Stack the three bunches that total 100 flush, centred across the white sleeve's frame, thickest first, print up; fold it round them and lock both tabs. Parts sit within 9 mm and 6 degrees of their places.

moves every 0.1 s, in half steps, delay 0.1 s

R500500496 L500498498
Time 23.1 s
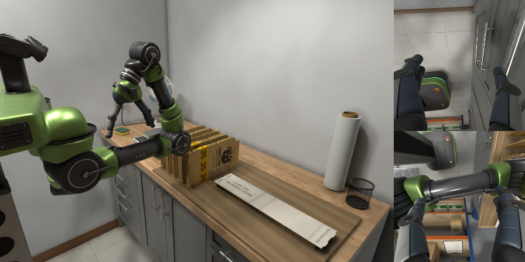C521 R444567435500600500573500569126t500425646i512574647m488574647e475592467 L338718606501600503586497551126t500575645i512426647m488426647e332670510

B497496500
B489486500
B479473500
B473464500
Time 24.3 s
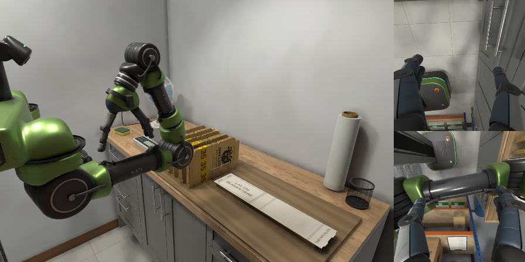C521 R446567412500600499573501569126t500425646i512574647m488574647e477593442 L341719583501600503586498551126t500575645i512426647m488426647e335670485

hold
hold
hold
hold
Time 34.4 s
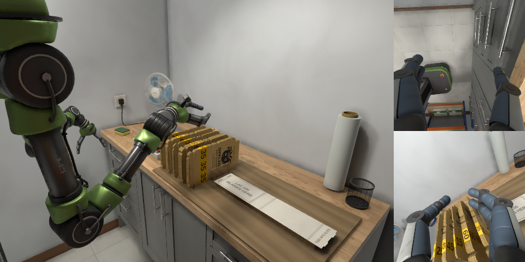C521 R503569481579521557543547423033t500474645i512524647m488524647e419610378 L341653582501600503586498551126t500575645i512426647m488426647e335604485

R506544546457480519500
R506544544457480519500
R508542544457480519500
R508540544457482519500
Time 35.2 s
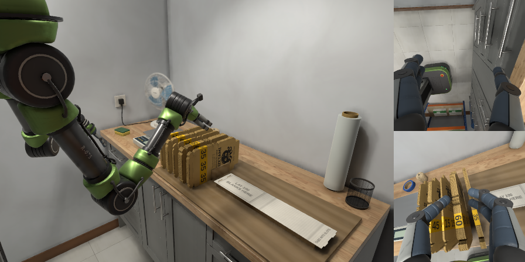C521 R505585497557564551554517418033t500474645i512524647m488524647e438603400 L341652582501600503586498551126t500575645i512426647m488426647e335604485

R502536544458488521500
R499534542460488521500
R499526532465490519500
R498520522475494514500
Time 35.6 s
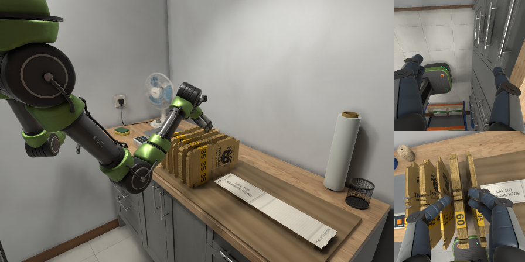C521 R505592505545582536559503419033t500474645i512524647m488524647e447595414 L341653582501600503586498551126t500575645i512426647m488426647e335604485

R499510510487496507500
R498504502494498504500
hold
hold
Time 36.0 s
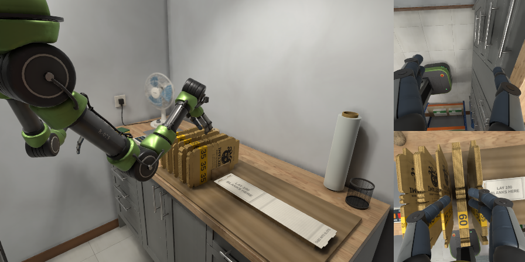C521 R505595508538588528562498421033t500474645i512524647m488524647e450590419 L341653582501600503586498551126t500575645i512426647m488426647e335605485

hold
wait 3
R500498494
hold
hold
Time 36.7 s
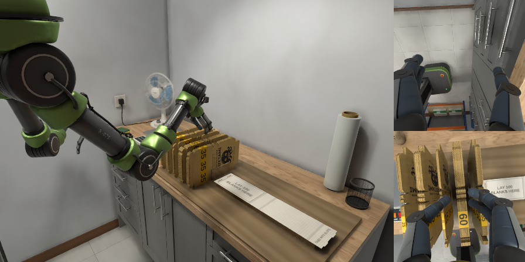C521 R505595508538588527562498421033t500474645i512524647m488524647e450590419 L341653582501600503586498551126t500575645i512426647m488426647e335604485

hold
R502506496
R504518496
R508540497
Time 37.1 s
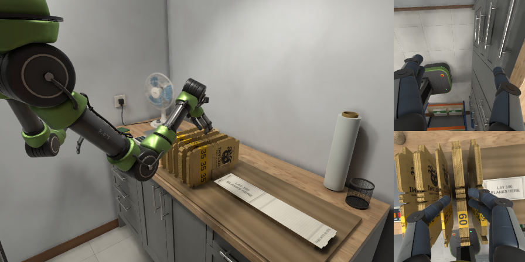C521 R505596508538588527562498421033t500474645i512524647m488524647e450590419 L341653582501600503586498551126t500575645i512426647m488426647e335604485

R512558499500500498500
R514566501
R514564505
R512554505
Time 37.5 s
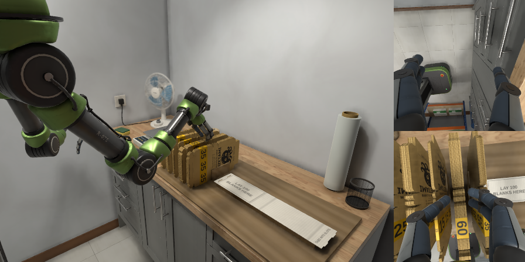C521 R507605509539588527562497421033t500474645i512524647m488524647e449592417 L341652582501600503586498551126t500575645i512426647m488426647e335605485

R508540503
R506524500
hold
hold
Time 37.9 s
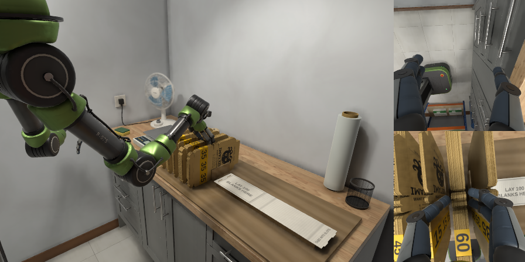C521 R508612510539588527562497421033t500474645i512524647m488524647e448593416 L340653582501600503586498551126t500575645i512426647m488426647e335604485

hold
Rt500504500i500496500m500496500
Rt500505500i500495500m500495500
Rt500505500i500495500m500495500
Rt500505500i500495500m500495500
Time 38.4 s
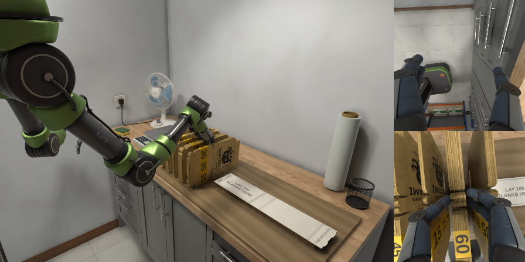C521 R508612510539588527562497421026t500478646i512521647m488520647e448593416 L341653582501600503586498551126t500575645i512426647m488426647e335605485

Rt500499500i500495500m500495500 L500498498
Ri500495500m500499500
R500498498t500506498i500497499m500496499
Rt500518493i500491496m500490496
Rt500526489i500485493m500483493
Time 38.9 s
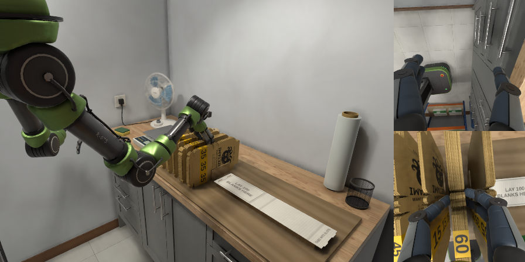C521 R508612510539588527562497421023t500477646i512517647m488517647e448593416 L341653582501600503586498551126t500575645i512426647m488426647e335604485

Rt500526488i500482492m500481492
hold
Rt500524489
R500494496m500481492
R500482496
R500462496
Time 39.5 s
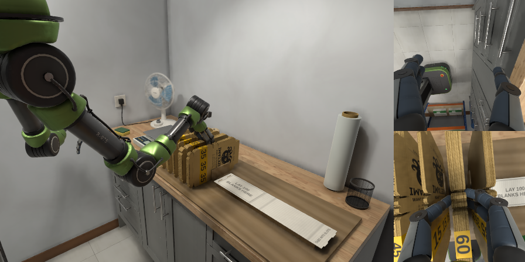C521 R508612510539588527562497421019t500481645i512517646m488517647e448593416 L341653582501600503586498551126t500575645i512426647m488426647e335604485

R500426498
R498392498
R496364494
R496352494
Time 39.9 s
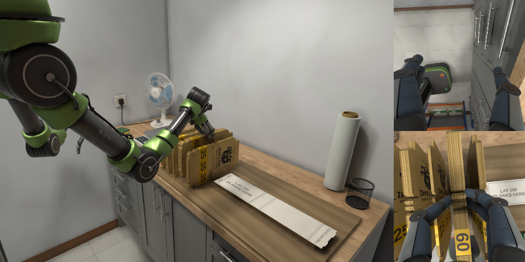C521 R509601510539588527562497421019t500481644i512517646m488517647e450591418 L341653582501600503586498551126t500575645i512426647m488426647e335605485

R498350494500502498500
R499358492498502498500
R509372483
R520390468
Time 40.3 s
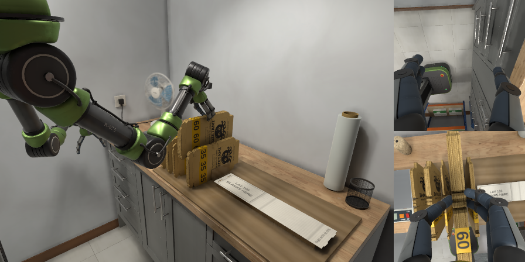C521 R508577510539588526561496421019t500481644i512517646m488517647e455583426 L341653582501600503586498551126t500575645i512426647m488426647e335605485

R538418445
R552444426
R567472408
R574494398
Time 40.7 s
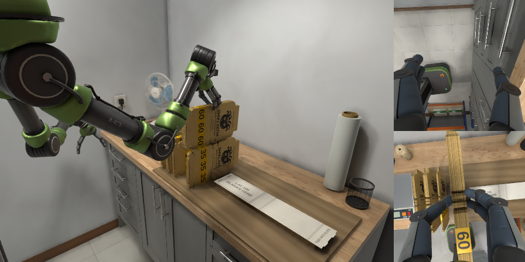C521 R515565501539588526561496421019t500481644i512517646m488517647e462576427 L341653582501600503586498551126t500575645i512426647m488426647e335605485

R576516396498502498500t500523490i500480491m500480491
R576534396
R572548402
R571560404500500500500
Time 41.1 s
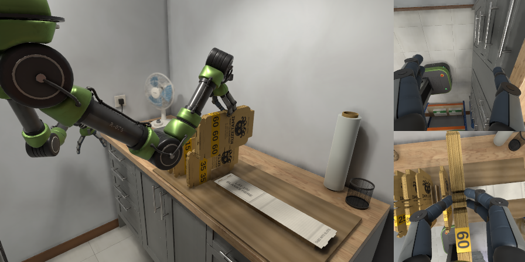C521 R529569484540588525560495420019t500481644i512517646m488517647e468579418 L341652582501600503586498551126t500575645i512426647m488426647e335605485

R569566404
R569570406
R567570406
R567570406
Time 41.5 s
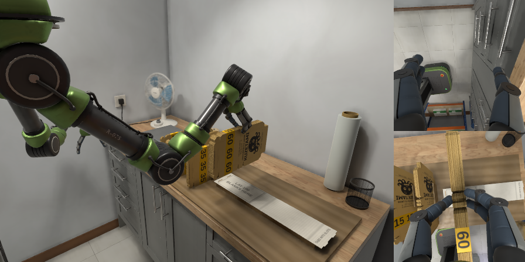C521 R541581469540588525561496421019t500481644i512517646m488517647e471584407 L341652582501600503586498551126t500575645i512426647m488426647e335604485

R567570406
R565566409
R556556421
R541542439
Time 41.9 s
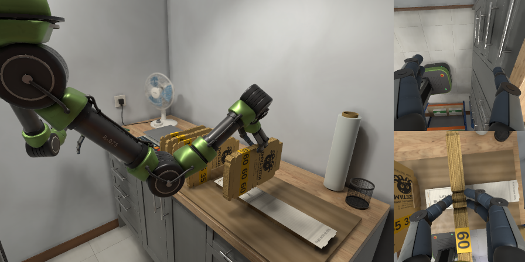C521 R553594454540588525561496421019t500481644i512517646m488517647e472587397 L341652582501600503586498551126t500575645i512426647m488426647e335604485

R523520464
hold
R500494494
hold
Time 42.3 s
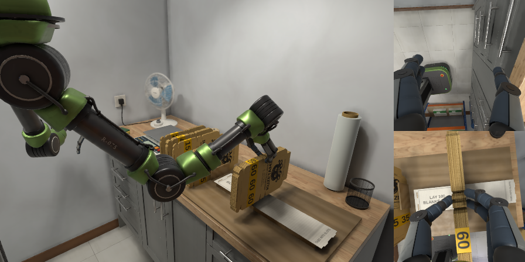C521 R558599448540588525561496421019t500481644i512517646m488517647e473587393 L341652581501600503586498551126t500575645i512426647m488426647e335604485

hold
hold
hold
R496492498
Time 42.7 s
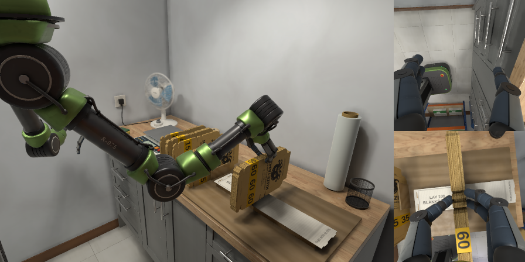C521 R558599448540588525560495421019t500481644i512517646m488517647e473587393 L341652582501600503586498551126t500575645i512426647m488426647e335604485

R494490498
hold
hold
R494492498
